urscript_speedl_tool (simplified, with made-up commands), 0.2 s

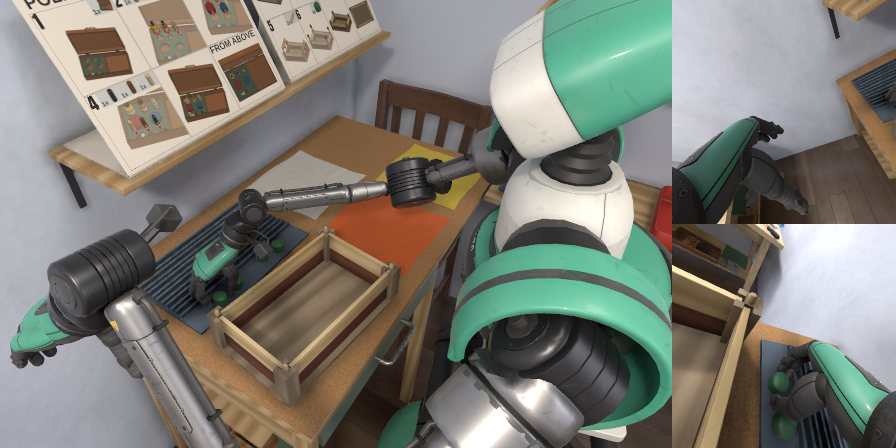R -252 762 654, 0 100 0, -88 0 -48, 32, tips 15 23 124, 24 72 126, 6 69 125, -10 40 62, -21 39 56. L -288 474 316, 0 100 0, 94 0 -33, 96, tips 15 12 123, 21 -106 124, 4 -106 125, -13 -107 122, -28 -104 102. Base. Camera 1585, 0 65 76, 100 0 0

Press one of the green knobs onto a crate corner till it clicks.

right: speedl(in_tool([0.000, 0.000, 0.000, 0.00, 0.00, 0.00]), a=5)
right: rq_move(166)
right: set_thumb([0.000, 0.000, 0.000])
right: set_index([0.000, -0.005, -0.004])
right: set_middle([0.005, 0.001, -0.004])
right: set_ring([0.000, -0.002, 0.007])
right: set_little([-0.002, 0.005, 0.004])
left: speedl(in_tool([0.000, 0.000, 0.000, 0.00, 0.00, 0.00]), a=5)
left: rq_move(0)
left: set_thumb([0.000, 0.000, 0.000])
left: set_index([0.000, 0.000, 0.000])
left: set_middle([0.000, 0.000, 0.000])
left: set_ring([0.000, 0.000, 0.000])
left: set_little([0.000, 0.000, 0.000])
set_base([0.000, 0.000, 0.00])
